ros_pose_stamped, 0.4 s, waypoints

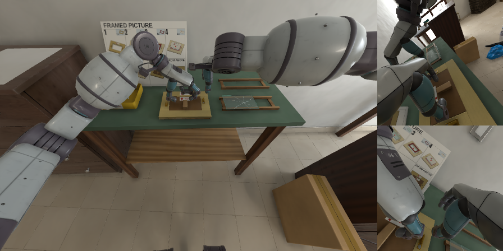R 787 -117 85, 25 -1 -97, 97 -4 25, 62, tips 22 17 153, 30 99 155, 6 99 154. L 724 -4 37, 1 -3 -100, -1 100 -3, 36, tips 23 -18 137, 24 -94 136, 9 -56 88. Base. Camera 258 -4 413, 64 -3 -77, -5 -100 0
right_pose: {position: {x: 0.7866, y: -0.1170, z: 0.0847}, orientation: {x: 0.715, y: 0.688, z: 0.086, w: 0.090}}
right_gripper: {position: 0.0618}
right_thumb: {thumb_x: 0.0215, thumb_y: 0.0170, thumb_z: 0.1535}
right_index: {index_x: 0.0297, index_y: 0.0994, index_z: 0.1550}
right_middle: {middle_x: 0.0063, middle_y: 0.0990, middle_z: 0.1544}
left_pose: {position: {x: 0.7238, y: -0.0036, z: 0.0373}, orientation: {x: -0.007, y: 1.000, z: -0.017, w: 0.004}}
left_gripper: {position: 0.0365}
left_thumb: {thumb_x: 0.0234, thumb_y: -0.0179, thumb_z: 0.1368}
left_index: {index_x: 0.0241, index_y: -0.0940, index_z: 0.1362}
left_middle: {middle_x: 0.0088, middle_y: -0.0555, middle_z: 0.0877}
base: {forward: 0.0000, left: 0.0000, turn_left: 0.000}

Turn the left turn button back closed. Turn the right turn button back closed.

right_pose: {position: {x: 0.7864, y: -0.1172, z: 0.0848}, orientation: {x: 0.714, y: 0.689, z: 0.089, w: 0.092}}
right_gripper: {position: 0.0616}
right_thumb: {thumb_x: 0.0216, thumb_y: 0.0168, thumb_z: 0.1534}
right_index: {index_x: 0.0297, index_y: 0.0996, index_z: 0.1550}
right_middle: {middle_x: 0.0062, middle_y: 0.0988, middle_z: 0.1544}
left_pose: {position: {x: 0.7180, y: 0.0707, z: 0.0626}, orientation: {x: 0.010, y: 0.997, z: 0.078, w: 0.003}}
left_gripper: {position: 0.0397}
left_thumb: {thumb_x: 0.0210, thumb_y: -0.0171, thumb_z: 0.1448}
left_index: {index_x: 0.0223, index_y: -0.0994, index_z: 0.1462}
left_middle: {middle_x: 0.0088, middle_y: -0.0545, middle_z: 0.0927}
base: {forward: -0.0001, left: 0.0000, turn_left: 0.000}
